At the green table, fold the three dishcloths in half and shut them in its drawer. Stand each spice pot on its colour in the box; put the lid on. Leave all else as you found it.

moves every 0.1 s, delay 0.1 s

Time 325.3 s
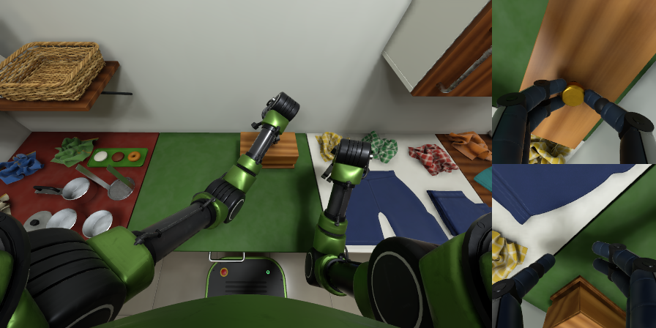C557 R584659341500600507436505424045t500468646i512530647m488531647e558656257 L526657382503600499463502593019t500519644i512483646m488483646e484629299 E500557

L499504498
hold
hold
L499499499
hold
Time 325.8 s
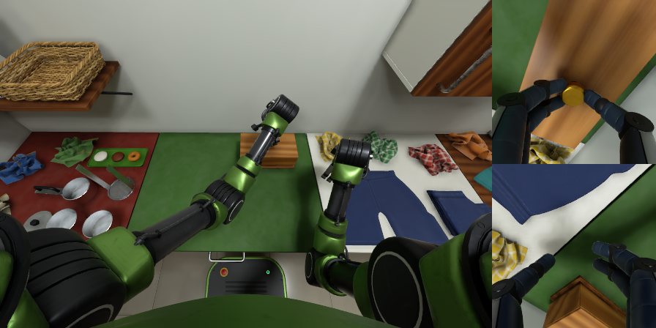C557 R584659341500600507436505424045t500468646i512530647m488531647e558656257 L526659382503600499463502593019t500519644i512483646m488483646e483629298 E500557

hold
L499500499
L499503499
L499505499
L499506499
L499505499
L499505499
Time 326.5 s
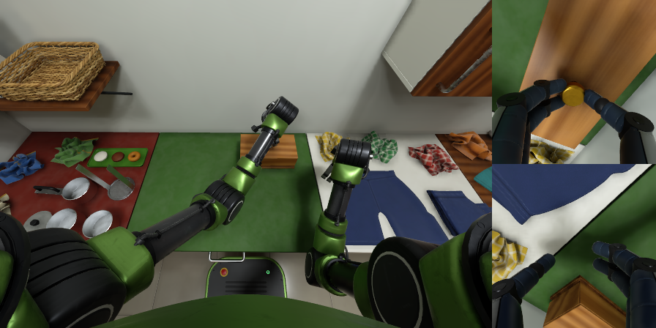C557 R584659341500600507436505424045t500468646i512530647m488531647e558656257 L526661382503600499463502593019t500519644i512483646m488483646e483630298 E500557

L499505499
L499504499
L499504499
L499503499
L499502499
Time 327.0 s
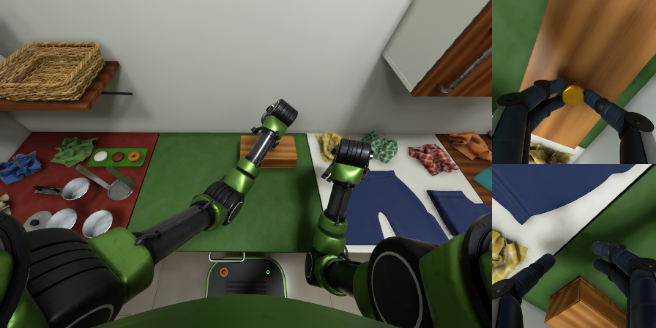C557 R584659341500600507436505424045t500468646i512530647m488531647e558656257 L526664382503600499463502593019t500519644i512483646m488483646e483630298 E500557

L499501499
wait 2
R499499499 L499501499t500486495i500514495m500514495
Lt500495499i500505499m500505499
Lt500501500i500499500m500499500
Lt500502500i500498500m500498500
Lt500503500i500497500m500497500
Lt500503500i500496500m500496500
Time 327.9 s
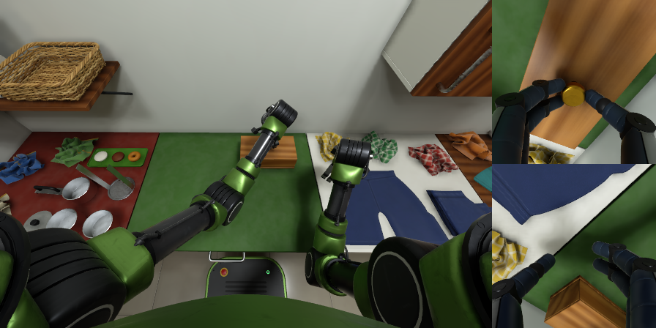C558 R585660340500600507435505424045t500468646i512530647m488531647e558658255 L526666381503600499464502593023t500521645i512481646m488482647e483632297 E500557

L499500499t500513500i500486500m500485500
Li500488500
Lt500508500m500490499
hold
Lt500500501m500499500
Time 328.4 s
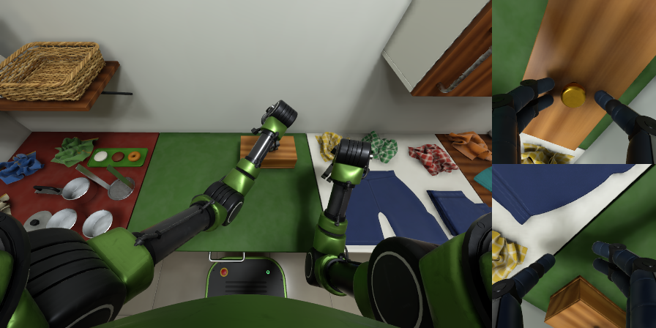C557 R584659341500600507436505424045t500468646i512530647m488531647e558656257 L526665382503600499463502593049t500534645i512468646m488467646e483630298 E500557

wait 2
Rt500492500i500508500m500508500 L499494499t500509500i500491500m500492500
Rt500484500i500517500m500517500 L499489499t500517500i500482500m500483500
Rt500477500i500524500m500524500 L499481499t500524500i500475500m500476500
Rt500474500i500526500m500526500 L499476499t500525500i500474500m500477500
Rt500479500i500520500m500522500 L499471499t500519500m500482500
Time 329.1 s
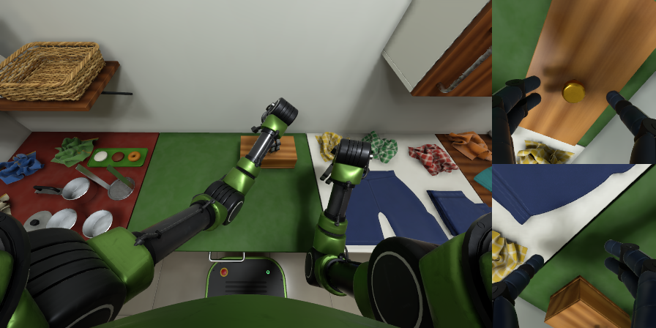C557 R584659341500600507436505424083t500449646i512549647m488550647e558656257 L526662382503600499463502593089t500553646i512447647m488447647e483630298 E500557

Rt500486499i500514499m500514499 L498470498t500511499i500489499m500489499
L493473496
L486477492500499500500i500498500
L476484487m500499500
L466490481500498501500
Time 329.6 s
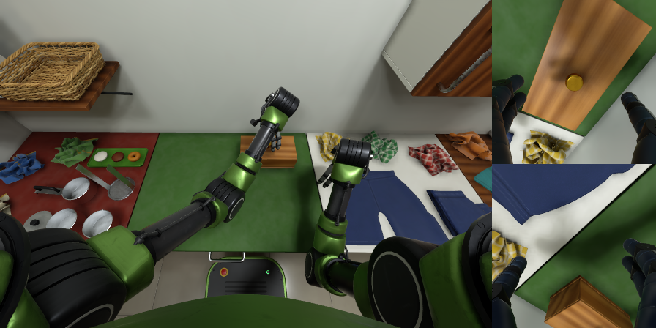C557 R584659341500600507436505424118t500432645i512567646m488567647e558656257 L524651381503600499463502593118t500568645i512432646m488433646e483628299 E500557

L459495477500497501500
L455497475500497501500
L453499474500497501500
L453500474500497501500
L453500473500497501500
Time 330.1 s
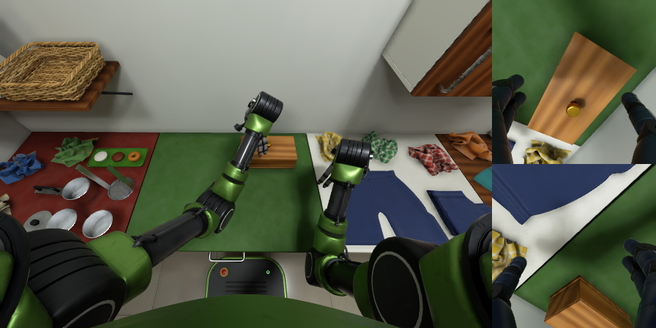C557 R584659341500600507436505424119t500432645i512567646m488568647e558656257 L508650372502600500459501591119t500568645i512432647m488433647e476637294 E500557

L453499473500497501500
L452499473500497501500
L452499474500497501500
L453500474500496501500
L453500474
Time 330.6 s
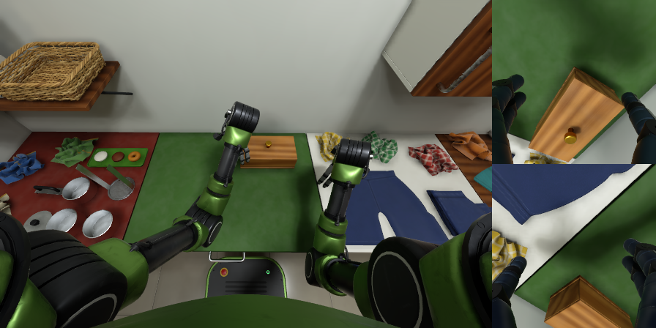C557 R585659341500600507436505424119t500432645i512567646m488568647e558656257 L490650363502600500456501590119t500568645i512432647m488433647e467645286 E500557

L453500474500497501500
L453499473500497501500
L453499473500497501500
L454499474500497501500
L460500478500497501500
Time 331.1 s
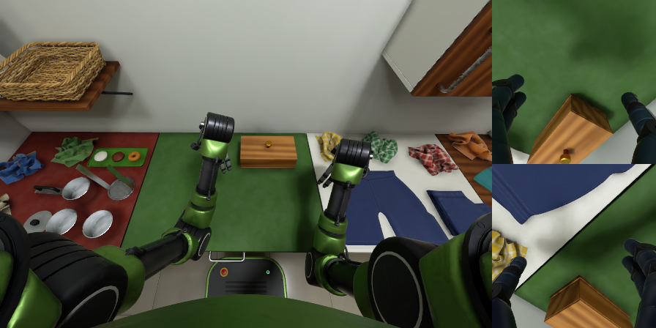C557 R585659341500600507436505424119t500432645i512567646m488568647e558656257 L472650353501600501452500588119t500568645i512432647m488433647e458650277 E500557

L468500482
L480500488
hold
L496499497
hold
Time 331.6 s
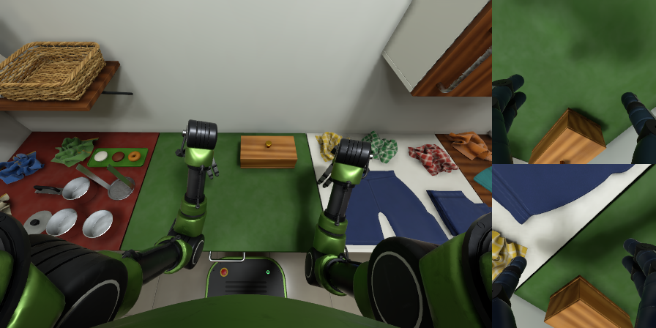C558 R585660340500600507435505424119t500432645i512567646m488568647e558658255 L462652347500600501451500587119t500568645i512432647m488433647e453654270 E500557

hold
hold
hold
hold
hold
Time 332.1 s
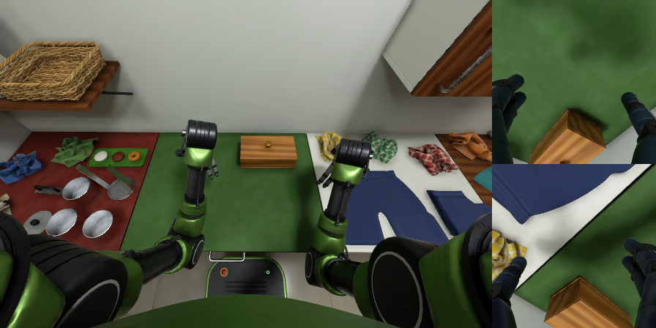C558 R585660340500600507435505424119t500432645i512567646m488568647e558658255 L462651346500600500451500587119t500568645i512432647m488433647e453654270 E500557

hold
hold
hold
hold
hold
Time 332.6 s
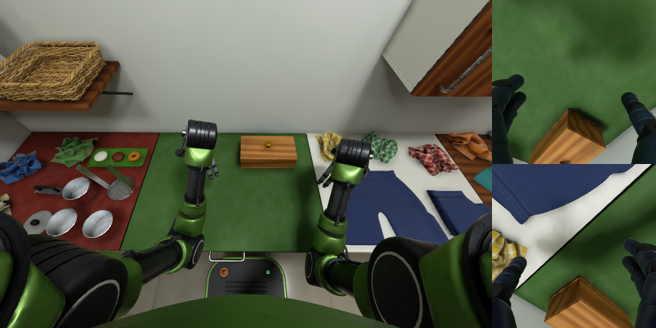C558 R585660340500600507435505424119t500432645i512567646m488568647e558658255 L462651346500600500451500587119t500568645i512432647m488433647e453654270 E500557

done
